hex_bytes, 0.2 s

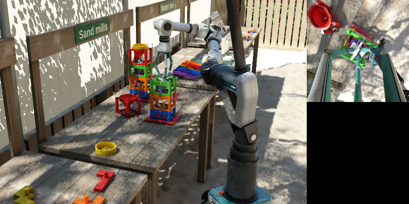R 62 638 2192, 0 100 -1, 93 0 -36, 22, tips 0 -19 199, 14 8 199, -14 9 200. Base. Camera 903, 0 34 94, 100 0 0

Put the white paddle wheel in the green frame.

800800800800800800D40800800800800800800800800800800800800
